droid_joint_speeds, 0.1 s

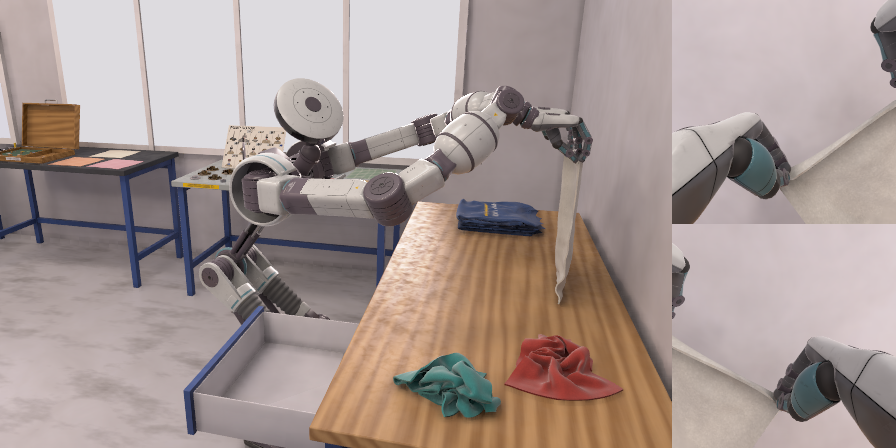R joints 128 16 -57 69 38 -69 37, 1025 14 1271, 49 7 -87, 86 13 50, 0, tips 20 51 153, 31 60 154, 6 64 155. L joints 143 42 -85 83 49 -66 55, 987 256 1258, 49 8 -87, -86 -14 -50, 0, tips 19 -53 151, 26 -65 153, 4 -68 154. Torso joints 317. Base. Camera 1023 -1729 1587, -38 87 -31, 92 40 0

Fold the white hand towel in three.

[-0.13, 0.16, -0.02, 0.39, 0.01, -0.20, 0.14, 1.00, 0.000, 0.000, 0.000, 0.000, 0.000, 0.000, 0.000, 0.000, 0.000, 0.01, 0.15, -0.12, 0.33, 0.04, -0.08, 0.20, 1.00, 0.000, 0.000, 0.000, 0.000, 0.000, 0.000, 0.000, 0.000, 0.000, -0.008, 0.000, 0.000, 0.00]
